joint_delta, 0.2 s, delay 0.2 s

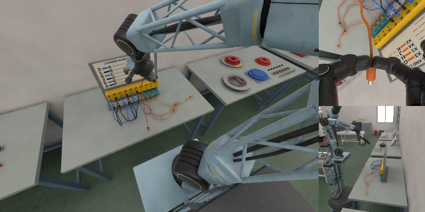R joints -37 -18 -17 129 -32 51 3, 507 34 520, 43 -20 -88, 77 58 25, 0, tips 0 -12 159, 30 94 177, 0 9 162, -30 93 177. Torso joints 619. Base. Camera 9 172 914, 57 -25 -78, -41 -91 0

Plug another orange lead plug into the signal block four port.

Rt500511493i500500500m500482488r500500500 B500500500
